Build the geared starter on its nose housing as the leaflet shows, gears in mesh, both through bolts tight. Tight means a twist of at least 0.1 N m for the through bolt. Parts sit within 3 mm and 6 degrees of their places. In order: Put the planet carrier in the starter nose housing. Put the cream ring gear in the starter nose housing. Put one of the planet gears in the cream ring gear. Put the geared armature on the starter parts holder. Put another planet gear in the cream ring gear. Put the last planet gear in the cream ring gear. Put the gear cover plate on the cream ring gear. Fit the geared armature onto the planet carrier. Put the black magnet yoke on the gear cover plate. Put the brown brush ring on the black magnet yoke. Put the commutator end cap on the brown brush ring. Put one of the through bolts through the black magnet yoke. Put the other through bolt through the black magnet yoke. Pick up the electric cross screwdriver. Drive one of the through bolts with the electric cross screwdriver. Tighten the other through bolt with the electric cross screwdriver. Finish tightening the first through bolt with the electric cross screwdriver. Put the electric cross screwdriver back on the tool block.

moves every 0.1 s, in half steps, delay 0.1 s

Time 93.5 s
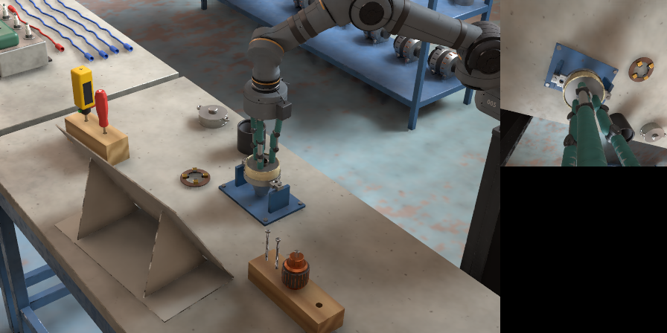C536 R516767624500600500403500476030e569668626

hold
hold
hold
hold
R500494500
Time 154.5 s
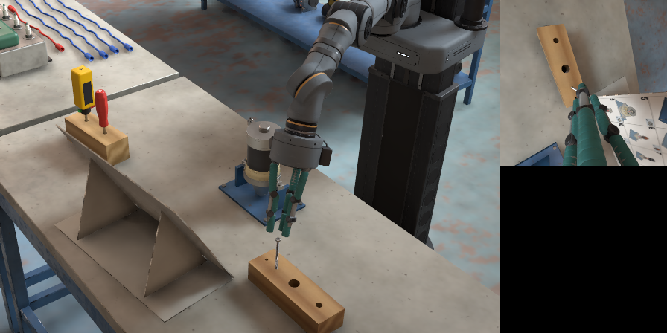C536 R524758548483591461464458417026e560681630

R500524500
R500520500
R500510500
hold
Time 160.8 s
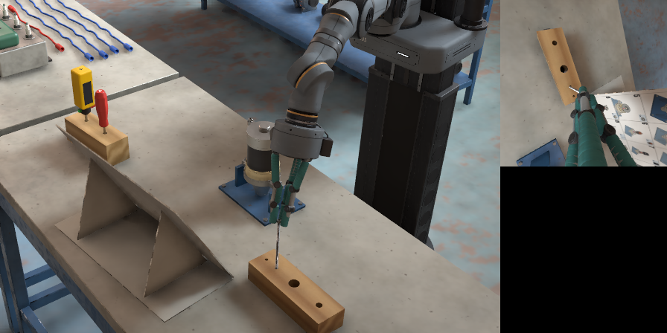C536 R524749549483590461463457417013e560674631

R504442575502508500500
R504442583504510499500
R500444586502510500500
R500446586502508500500
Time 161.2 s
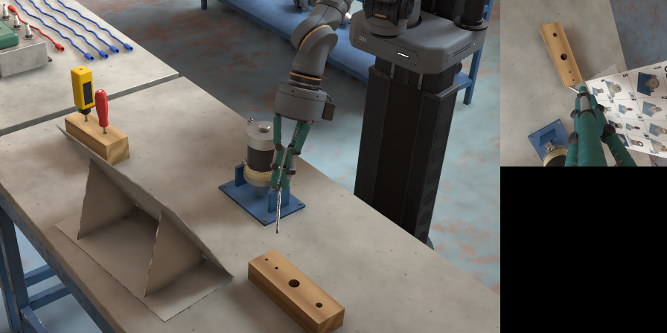C536 R525735565480590461458456420013e566647645

R502448586504508499500
R500448586503508497500
R499448589503508497500
R499450589502508500500
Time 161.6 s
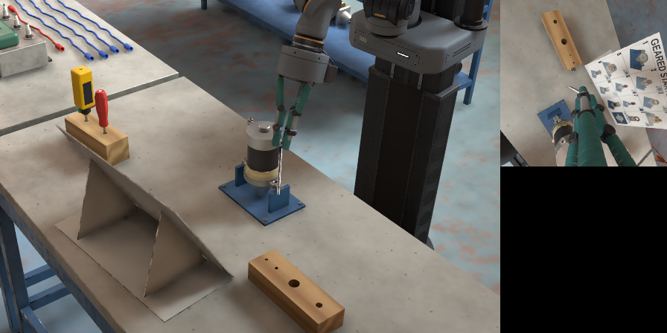C536 R525724582478590462454456423013e570636656

R501450588502510500500
R501452588502510500500
R500458586504508499500
R497464583504508499500
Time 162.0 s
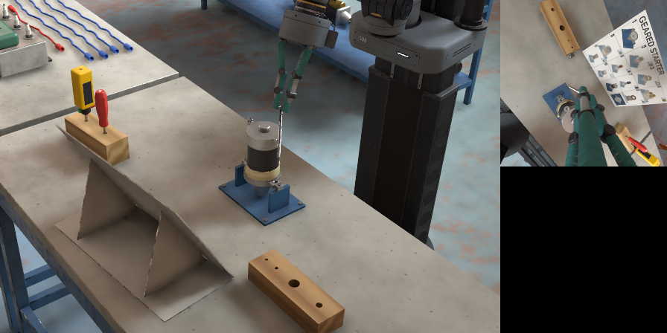C536 R525713601476590463449456426013e576626673

R497482564501508498500
R500506541501508498500
R498514519502506500500
hold
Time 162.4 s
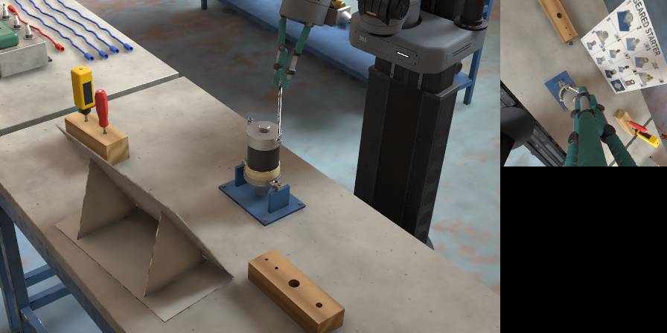C536 R525710616475590465444457429013e581623683

hold
hold
hold
hold
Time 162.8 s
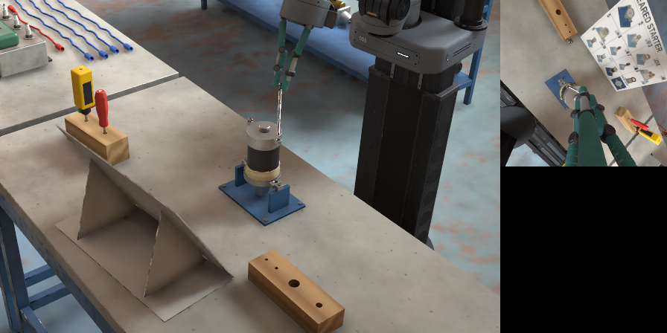C536 R525710616474590466444457429013e581623683

hold
hold
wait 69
R500514500
R502528500
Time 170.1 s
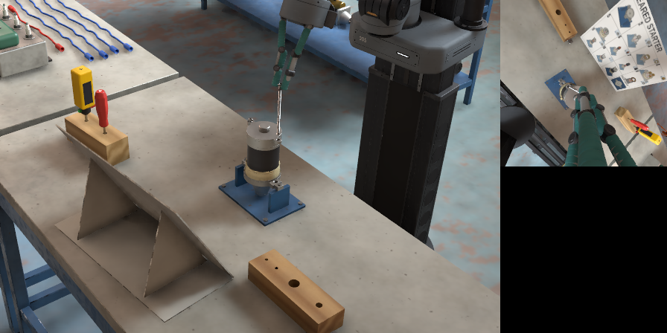C536 R525711616474590466444457429013e580623683

R502542500500502502500
R500552502
R500558502
R500560502
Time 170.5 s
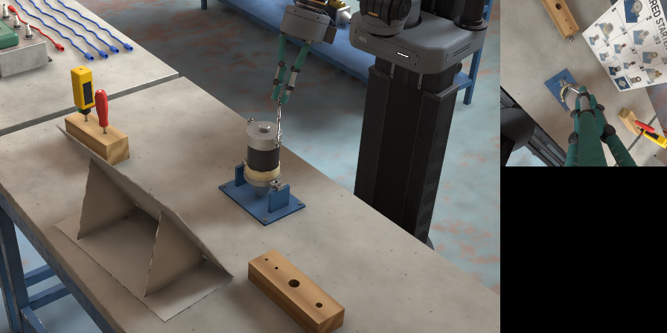C536 R525722616473590467443457430013e578624679

R500554500
R500544500
R500524502
hold
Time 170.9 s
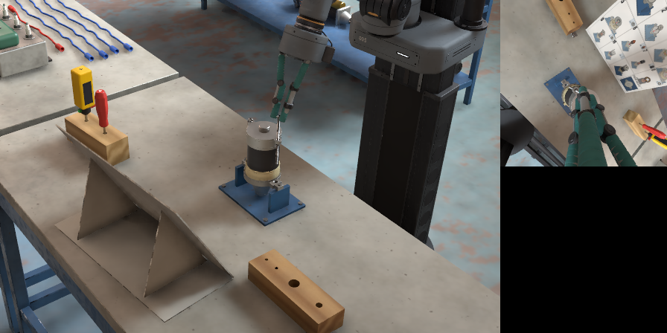C536 R525732616473590466443457430013e574626675

R500500502
hold
hold
hold
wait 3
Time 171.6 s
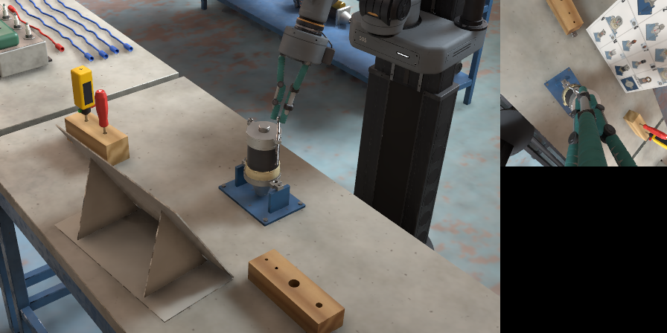C536 R525732616473590466443457430013e574626675

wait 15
R500512500
R498526500
R498536500
R498540500
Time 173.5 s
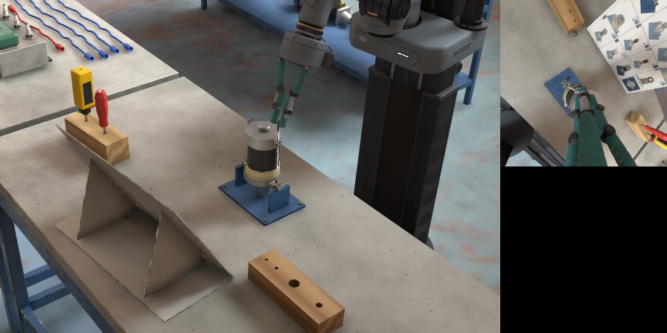C536 R525736616473590466443457430013e572627673

R498534500
R500524500
R500512500
hold
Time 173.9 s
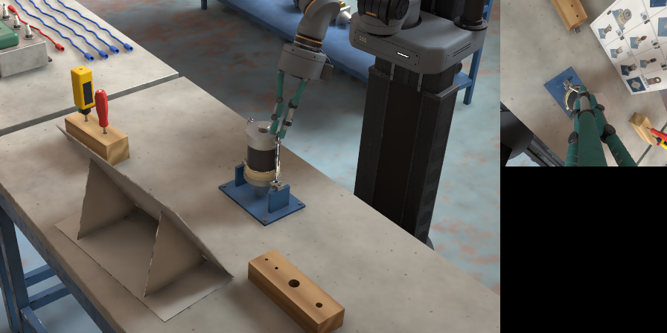C536 R525742616473590466443457430013e568629669

R499500502500500498500
hold
hold
hold
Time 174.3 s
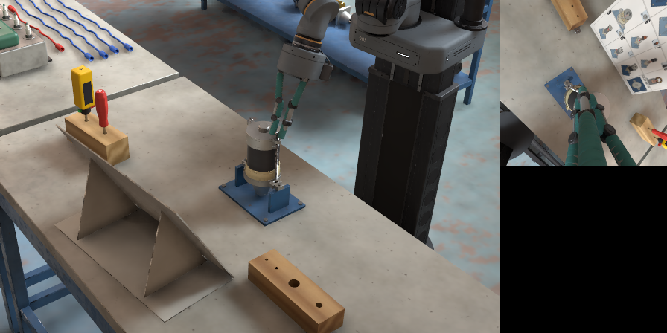C536 R525742616474590466443457430013e567629670

hold
hold
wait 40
R500500500500500500510
R500500500500500500506
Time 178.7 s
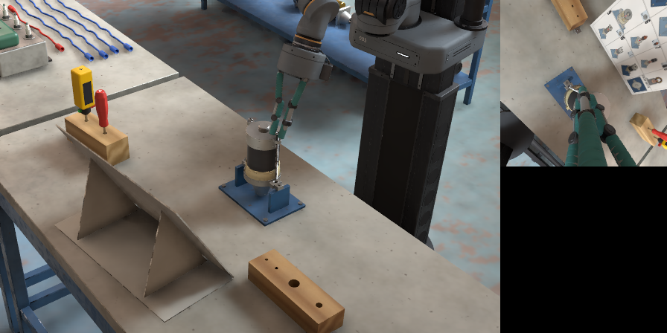C536 R525742616474590466443457430013e567629670

hold
hold
hold
hold
R500490500
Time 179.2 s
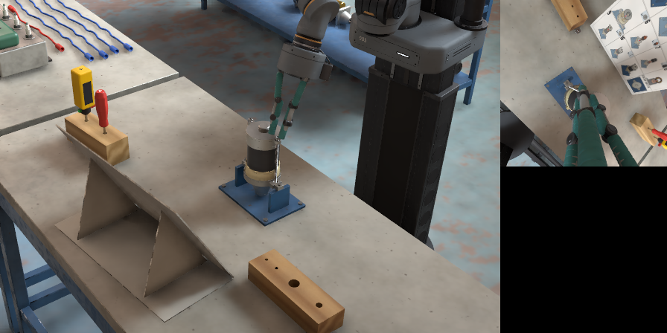C536 R525742616474590466443457430018e567629670

R500480500
R500484500
hold
hold
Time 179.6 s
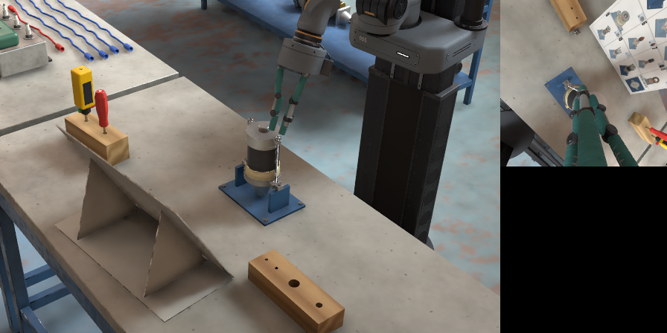C536 R525739616474590466443457430019e569628671

R498500499
hold
R497486503496512499540
R489464507486534495540e536490512
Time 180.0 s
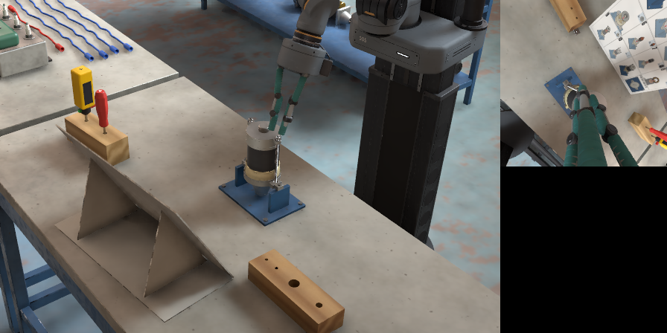C536 R524738616473590466440457432020e570628672

R470456520481548490540
R439464537479552491540
R412480552477552489540
R403494556475552490540
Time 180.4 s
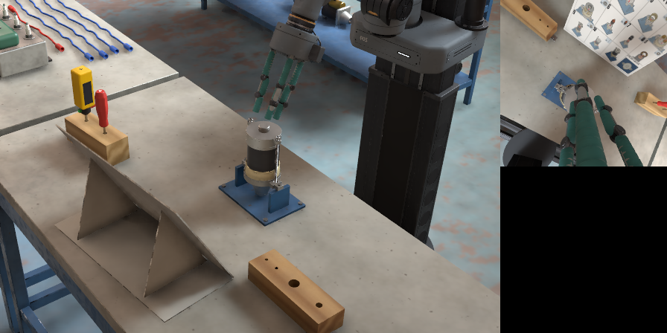C536 R515731622467587464420454462047e572626676

R410500553477546489532
R429502546479538491500
R438502540482534492500
R438504540482532492500
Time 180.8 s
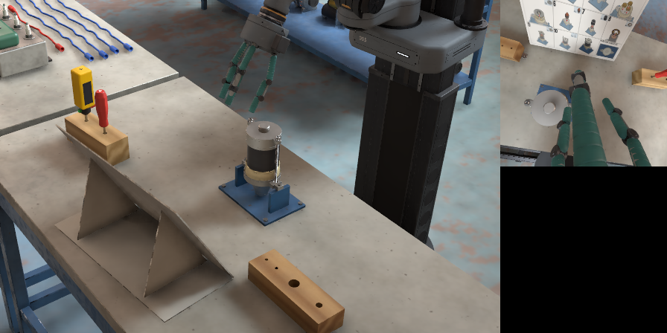C536 R497731633461584462410457499082e557626687

R439502535482530492500
R440502539479530491500
R436504540477532491500
R423506547475538490500
